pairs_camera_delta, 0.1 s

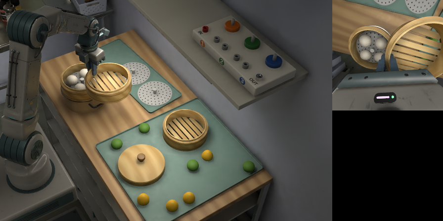R -292 -157 1827, -2 67 74, 81 45 -38, 11. Base. Camera 1442, 2 -68 -74

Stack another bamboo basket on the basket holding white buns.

position x=-36 y=-20 z=+17 rotation rx=-0.1 ry=+0.0 rz=-0.1 grip=-11
